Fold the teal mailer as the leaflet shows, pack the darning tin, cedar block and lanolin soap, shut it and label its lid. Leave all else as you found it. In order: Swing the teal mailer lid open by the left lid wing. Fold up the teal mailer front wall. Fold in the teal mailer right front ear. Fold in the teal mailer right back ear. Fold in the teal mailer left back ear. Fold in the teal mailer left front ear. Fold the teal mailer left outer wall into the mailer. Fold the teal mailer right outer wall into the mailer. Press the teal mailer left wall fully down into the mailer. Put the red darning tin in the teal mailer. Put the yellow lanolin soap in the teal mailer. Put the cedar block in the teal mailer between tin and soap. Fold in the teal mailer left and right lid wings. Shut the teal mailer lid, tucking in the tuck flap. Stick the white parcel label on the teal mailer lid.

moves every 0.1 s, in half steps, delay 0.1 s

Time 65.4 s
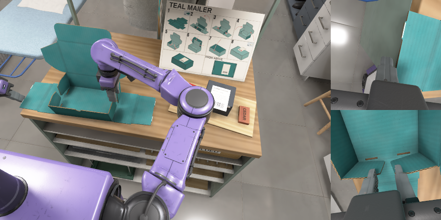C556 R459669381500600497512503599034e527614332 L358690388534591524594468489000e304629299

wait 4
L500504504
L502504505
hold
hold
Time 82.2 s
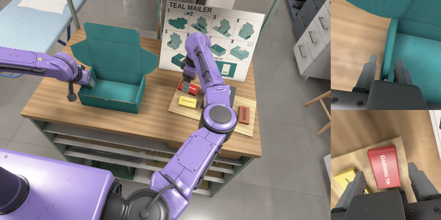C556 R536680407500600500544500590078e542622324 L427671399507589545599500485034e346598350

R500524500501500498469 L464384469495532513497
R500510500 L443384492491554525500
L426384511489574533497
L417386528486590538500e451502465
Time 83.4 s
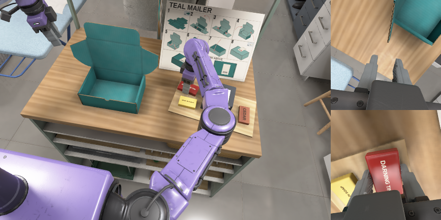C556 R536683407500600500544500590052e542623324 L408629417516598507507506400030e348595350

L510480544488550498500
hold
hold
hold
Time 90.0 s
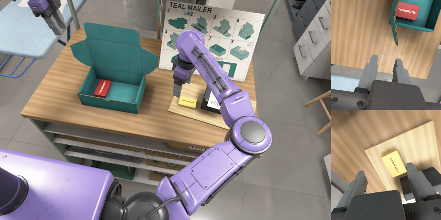C556 R530660387499600500539500592075e557613307 L410627423518598498485500401030e359596354

hold
hold
hold
hold
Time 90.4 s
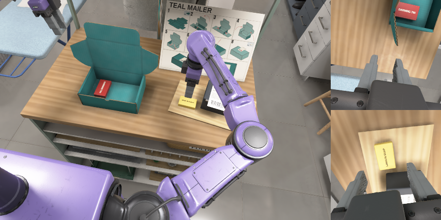C556 R534660387500600500524500597075e557614307 L410627423518598498485500401030e359596354

hold
hold
R499498497
R500498496
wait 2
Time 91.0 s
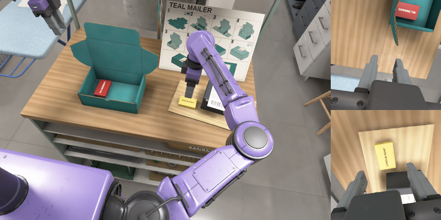C556 R534660387500600500524500597075e557614306 L410627423518598498485500401030e359596354

hold
hold
R499540497
R499580497500502500500
R500612496
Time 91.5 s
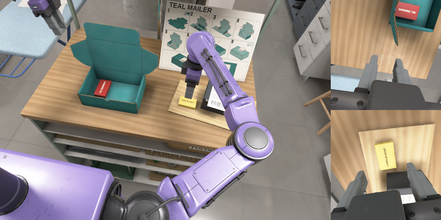C556 R534662386500600500524500597075e558615306 L410627423518598498485500401030e359596354

R501616498500502500500
R501600498500502500500
R501576498e502532501
R501548498
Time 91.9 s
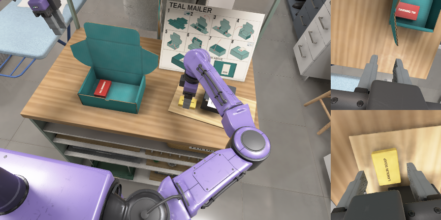C556 R534679386500600500525500597075e558620306 L410627423517598498485500401030e359596354

R500524500
hold
hold
hold
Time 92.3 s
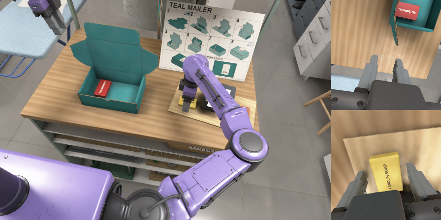C556 R534683386500600500525500597075e558623306 L410627423517598498485500401030e360596354

R500500500500500500469
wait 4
R498500499500500500495
hold
hold
hold
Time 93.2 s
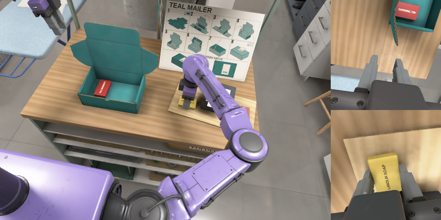C556 R534683386500600500525500597048e558623306 L410627423518598498485500401030e360596354

R500476500
R500448500
R500408500
R496380498500504500500e497456501
R483378498500518500500e494450503
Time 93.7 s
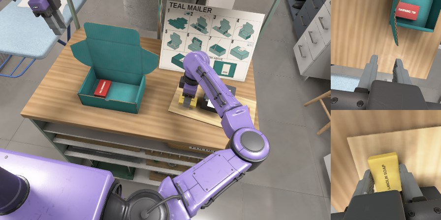C556 R534678386500600500525500597048e558621305 L410627423517598498485500401030e360596354

R465392497500536500500e489452508
R438428497500562500500e484458517
R417458494498586499500
R399482494499604502500
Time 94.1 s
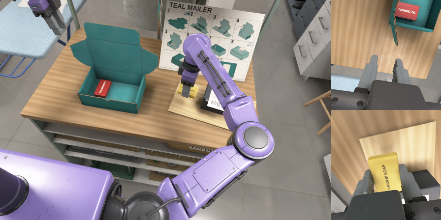C556 R530661386500600501539499592048e557613306 L410627423518598498485500401030e359596354

R390494493500614500500
R384500497500614500500e461460536
R378500503500608500500e452464543
R367500515499598502500e436468556
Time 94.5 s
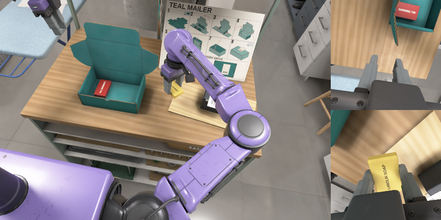C556 R512659385501600500586499551048e551605312 L410627423518598498485500401030e359596354

R357500530499586502500
R346500547500574500500
R343502557500562500500e378476580 L498500499
R352514557503552499500e380492572
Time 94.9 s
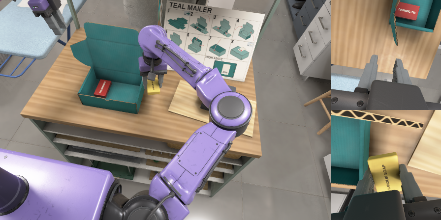C556 R491659390500600499600500508048e536600323 L410627423517598498485500401030e359596354

R372532549502542501500
R411564534502528501500
R448592520502516501500
R478610511e485554519
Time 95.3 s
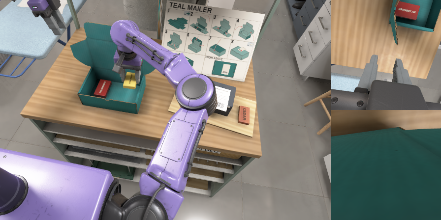C556 R473662396501600499599499488048e524601331 L410627423518598498485500401030e359596354

R494614503
R499598502
R500574500
R500544500
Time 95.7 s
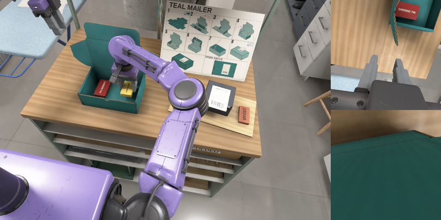C556 R470680398500600500599499485048e521610334 L410627423517598498485500401030e359596354

hold
hold
hold
hold
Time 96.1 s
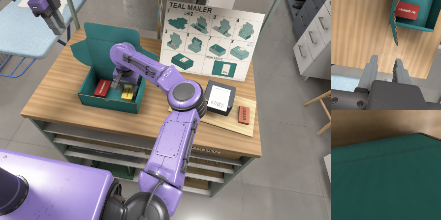C556 R470684398500600500599500485048e521611334 L410627423518598498485500401030e359596354

hold
R500502500500500500510
R500502500500500500509
R500496500
R500466500
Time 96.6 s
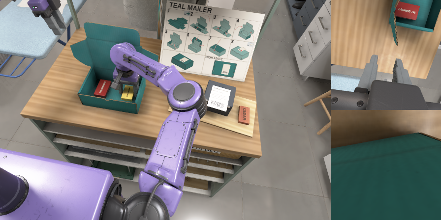C556 R470685398500600500599500485057e521611334 L410627423518598498485500401030e359596354

R501432498e504470493
R504392497e508452486
R513370493500496500511e515446481
R543376482500488500500
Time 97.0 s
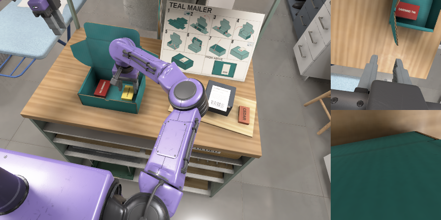C556 R470675398500600500599500485057e522605332 L410627423518598498485500401030e359596354

R578402469500476500525
R619440452500462500500e603480439
R649468441498452499509e623502423
R669488438498444499500e629520412
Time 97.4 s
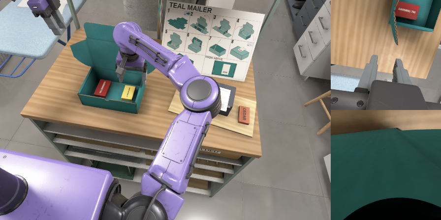C556 R479660394500600501600500494083e530600327 L409627423518598498485500401030e359596354

R679494441498440499500e621528406
R684500449498438499500e608536404
R686502457498436499500e593540407
R689504465498434499500e577540412
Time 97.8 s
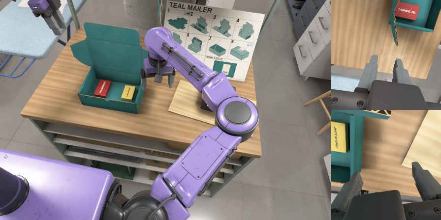C556 R508658385500600501596500528092e553605310 L410627423518598498485500401030e359596354

R691504470498432499500e563540420
R690504475498432499500e550538427
R692504476500432500500e541534436
R692506476500432500500e532532445
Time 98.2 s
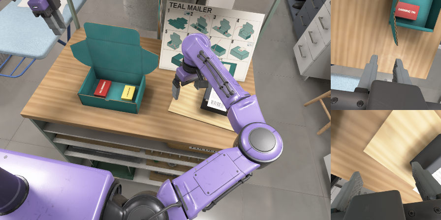C556 R533659381500600500583500556092e560610301 L410627423518598498485500401030e359596354

R692504476501432498500e525526454
R690504475499432497500e516524470
R691504477499432497500
R691504477499430497500
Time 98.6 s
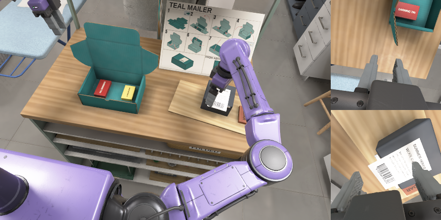C556 R562659377499600500558500581092e564614293 L410627423518598498485500401030e359596354

R682504477501434498500
R635502481501452498500
R579502488501472498500
R532502495
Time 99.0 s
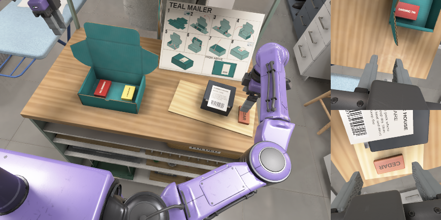C556 R591660373499600500525500597092e564616295 L410627423518598498485500401030e359596354

hold
hold
hold
R503530499500502500500
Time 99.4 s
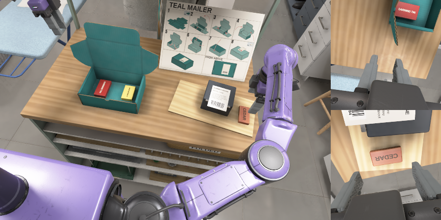C556 R593660373500600500522500597092e564616295 L410627423518598498485500401030e359596354

R504558500500504500500
R505580498500506500500
R505586498e506536494
R504582497500504500500e503532495
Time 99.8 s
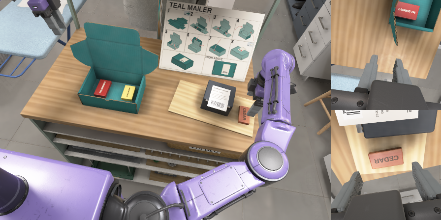C556 R594666373500600500524500597092e564618295 L410627423518598498485500401030e359596354

R501574498
R500552500
hold
hold
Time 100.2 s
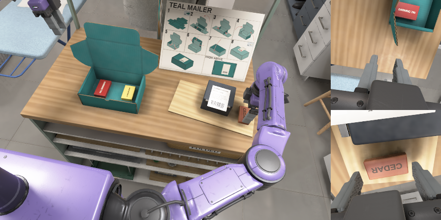C556 R594678373500600500525500597092e564622294 L410627423518598498485500401030e359596354

hold
hold
R498500499500498500500
R498500499500496500500
R498506499
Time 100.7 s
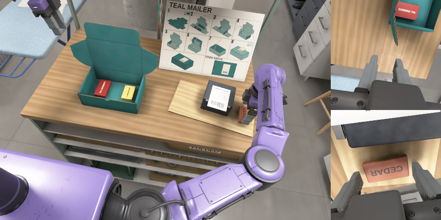C556 R594679373500600500525500597092e564622294 L410627423518598498485500401030e359596354

R500512500
R500520500
R500524500
R500520500
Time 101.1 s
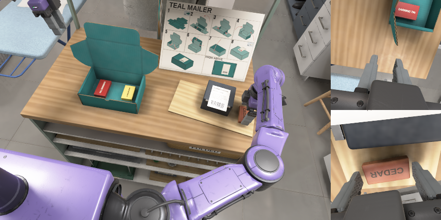C556 R594682373500600500524500597092e564623294 L410627423518598498485500401030e359596354

hold
hold
hold
R500500500500500500488
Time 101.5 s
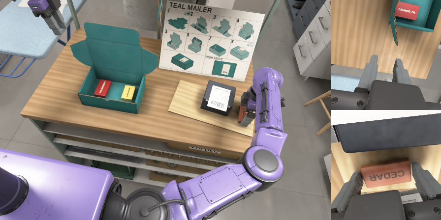C556 R594683373500600500524500597092e564623294 L410627423518598498485500401030e359596354

hold
hold
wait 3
R498472499
R498442499
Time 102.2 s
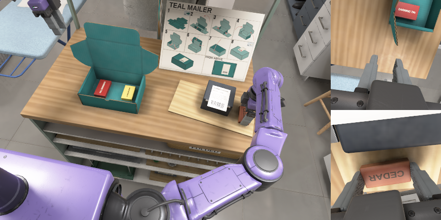C556 R594683373500600500524500597085e564623294 L410627423518598498485500401030e359596354

R497400501
R488374501
R461376504e498466495
R427396509500498500500
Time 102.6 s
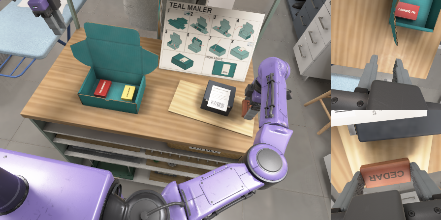C556 R593667373500600500524500597085e564618294 L410627423517598498485500401030e359596354

R383434515
R347464518498496499500
R321488520e498492499
R308498520499496502500e493492517
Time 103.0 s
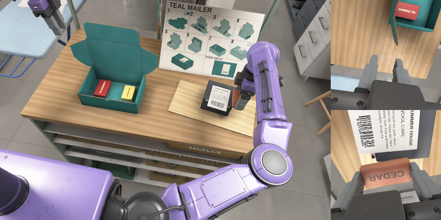C556 R577658375501600501523499597085e565616293 L410627423517598498485500401030e359596354

R304502520499496502500e488492527
R303504521499496502500e479488543
R303504521499496502500e472484553
R302504523499496502500e462484566
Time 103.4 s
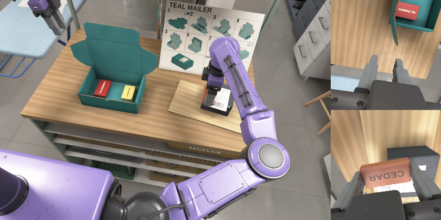C556 R548658379501600500521500598085e563614296 L410627423517598498485500401030e359596354

R302502523499496502500e453482575
R303502521499496502500e441480584
R303502524e430478589
R307502526500496500500e421482589
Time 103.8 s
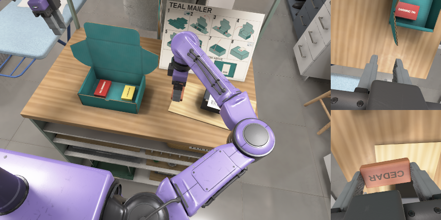C556 R514659383501600500519500598085e554610310 L410627423517598498485500401030e359596354

R307500531e405482592
R308500533502496501500e392484592
R306500537e378486589
R308502536e368490581
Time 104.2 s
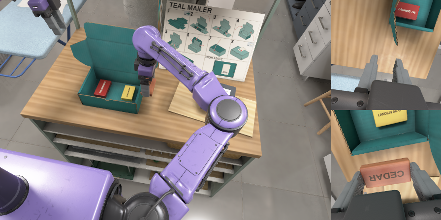C556 R485659388501600500517500599085e539608324 L410627423517598498485500401030e359596354

R320510535501498503500e364498572
R339524530e374508557
R381556523e405528542
R424586516502498501500e439548529
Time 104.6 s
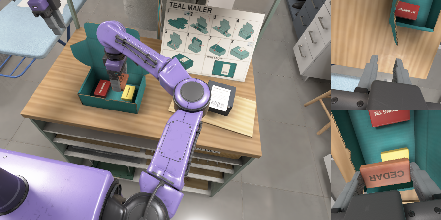C556 R460661393501600499516501599085e519608334 L410627423518598498485500401030e359596354

R461612509e470558518
R486620506e490564510
R496606503e496556507
R500582500
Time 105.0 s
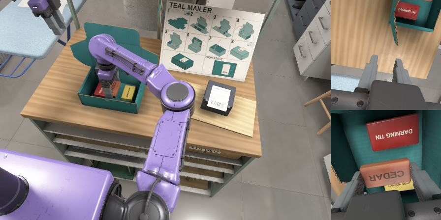C556 R455676394500600500515500599085e515614336 L410627423517598498485500401030e359596354

R500550500
hold
hold
hold
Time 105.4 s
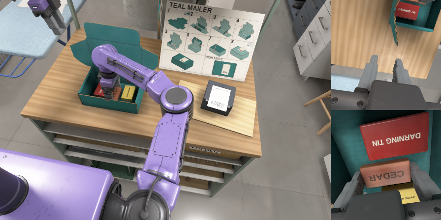C556 R455684394500600500515500599085e515620337 L410627423518598498485500401030e359596354

hold
R501502498500500500510
R501496498500502500509
R501470498
R500434500
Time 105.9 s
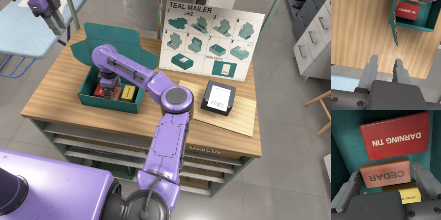C556 R455684394500600500516500599094e516619337 L410627423518598498485500401030e359596354

R502392501e504446493
R507366499503506499485e506432489
R529352497506526501500e527422478
R553354494511548501479e547414466
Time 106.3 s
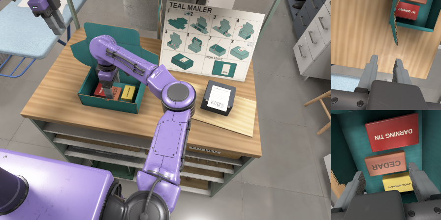C556 R455669394500600501518499598079e517610335 L410627423518598498485500401030e359596354

R584360491516574504500e571412452
R605370490520590506485e583414438 L505500498500496500500
R618380495517584507500e583428433 L524510490500480500500
R620390505513562509492e571446438 L545522479500460500500
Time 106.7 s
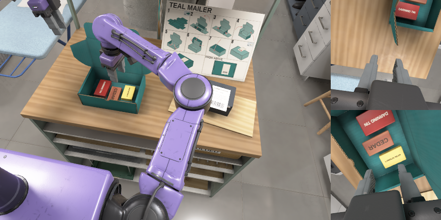C556 R465650393500600508546493589042e525600330 L410627423518598498485500401030e359596354

R614400520503518511500e551474459 L562532469500442500500
R605412536495476513496e528498481 L565534467500436500500e488494493
R595426551490438515500e500516509 L550526475500450500500
R583448560487416516500e471526530
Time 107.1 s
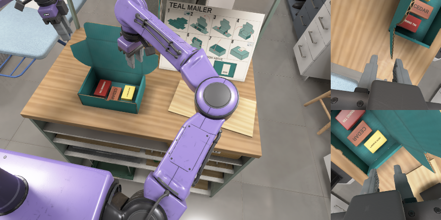C556 R482634395496599513564492577030e534594322 L417631419517598502509500400030e357595353

R565486569492414514500e455538542
R545522569499426511500
R525536554502450508500
hold
